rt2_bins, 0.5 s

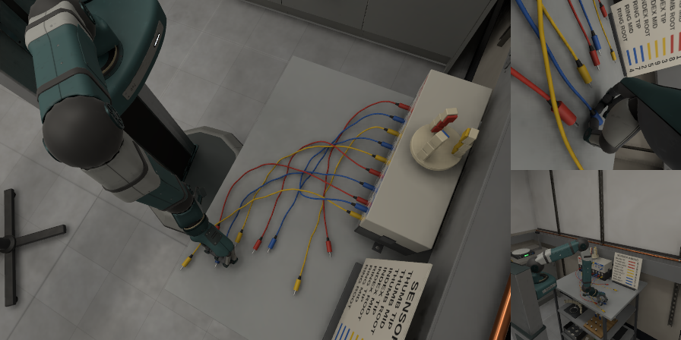R 406 -323 -1, -8 -46 -88, 99 -17 0, 3, tips 17 34 106, 18 61 107, 6 44 74. Base. Camera 642 -305 945, -22 25 -94, 94 33 -13

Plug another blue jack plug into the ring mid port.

0 128 128 128 128 128 128 255 130 142 119 131 116 119 128 128 125 128 128 128
